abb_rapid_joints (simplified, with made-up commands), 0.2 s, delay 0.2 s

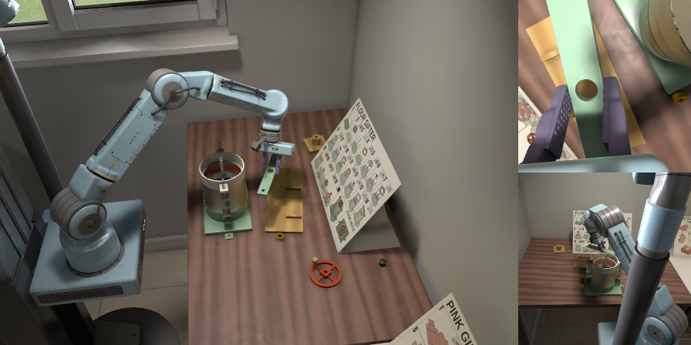R joints -38 49 -25 75 -28 92 -77, 587 172 162, -19 -41 -89, -92 39 1, 29. Torso joints 515. Camera 468 -950 1153, 6 74 -67, 99 -12 -4
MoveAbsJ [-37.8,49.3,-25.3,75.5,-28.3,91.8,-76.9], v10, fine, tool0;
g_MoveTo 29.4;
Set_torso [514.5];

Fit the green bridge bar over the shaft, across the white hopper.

MoveAbsJ [-46.7,33.9,-27.4,89.0,-36.1,92.0,-80.8], v400, fine, tool0;
g_MoveTo 0.4;
